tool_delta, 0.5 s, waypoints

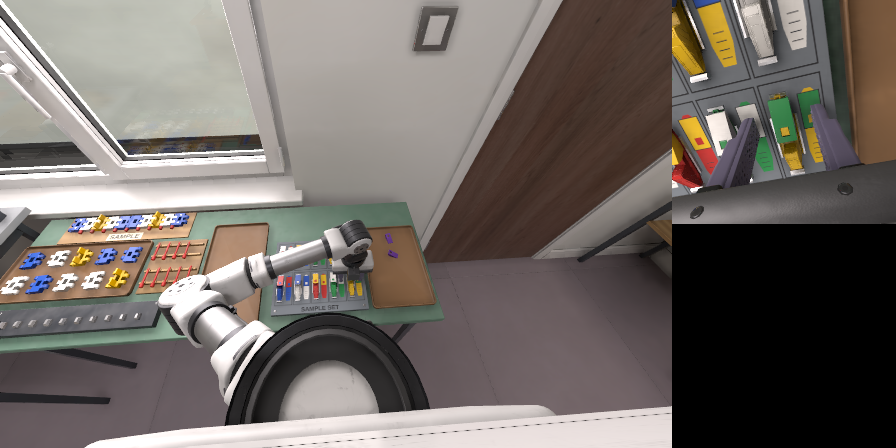R 44 693 323, 0 100 1, 100 0 6, 48. Base. Camera 720, 0 79 61, 100 0 0

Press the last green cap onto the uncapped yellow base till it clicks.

R501501459 B500500500
